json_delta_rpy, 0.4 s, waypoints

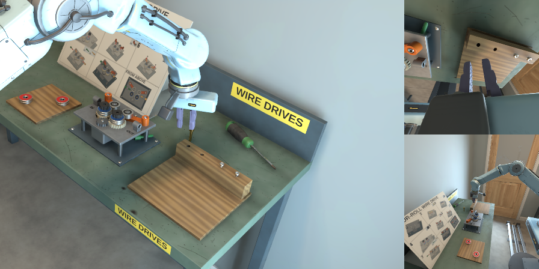R 692 -112 113, 8 -5 -100, 48 -87 8, 18. Base. Camera -2 -619 707, 68 44 -59, 62 -77 14

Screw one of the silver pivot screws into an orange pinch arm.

{"arm": {"position": {"x": 8.9, "y": -71.3, "z": -10.9}, "rotation": {"roll": 1.9, "pitch": 3.6, "yaw": 35.0}}}
